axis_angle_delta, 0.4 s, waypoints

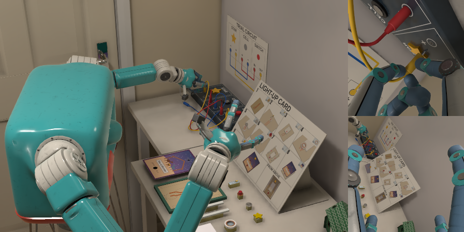R 438 -194 432, 32 94 -11, 94 -33 -12, 126, tips 0 -73 123, 72 0 123, 0 72 123, -72 0 123. L 435 742 93, 77 40 -49, -43 -24 -87, 0, tips 0 25 123, 10 0 124, 0 17 79, -6 0 123. Base. Camera 290 -1390 1159, 1 87 -50, 100 -2 -2

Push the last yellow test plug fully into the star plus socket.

left position: -0.1 0.1 -0.9; rotation: -0.90 -0.43 0.02 1.6; thumb: 0.0 0.0 0.1; index: -0.6 0.0 -0.3; middle: 0.0 0.0 0.1; ring: 0.7 0.0 -0.4
